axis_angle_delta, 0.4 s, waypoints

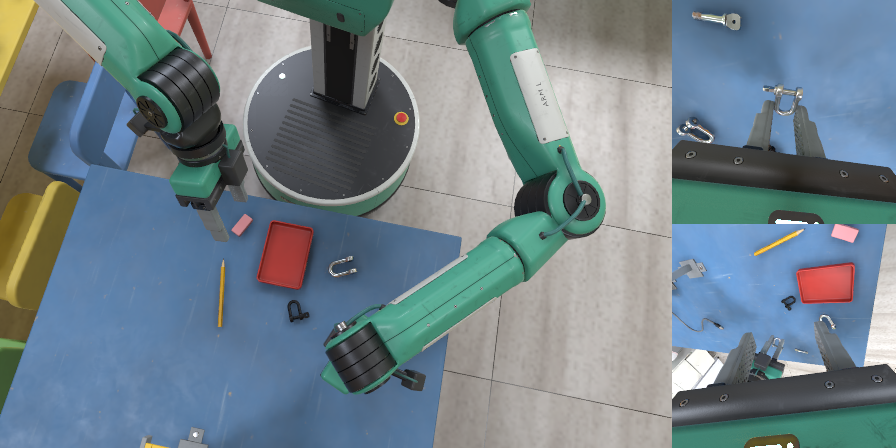R 564 65 1045, 33 26 -90, -92 -9 -37, 64. L 674 296 856, -4 -6 -100, 98 -21 -3, 23. Camera 701 275 1727, -25 -9 -96, -36 93 1

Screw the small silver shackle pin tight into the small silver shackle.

right position: -0.5 -1.9 0.1; rotation: -0.64 0.75 0.15 0.1
left position: 0.0 0.1 -3.2; rotation: 0.58 -0.50 -0.64 4.8; gripper: 0.0
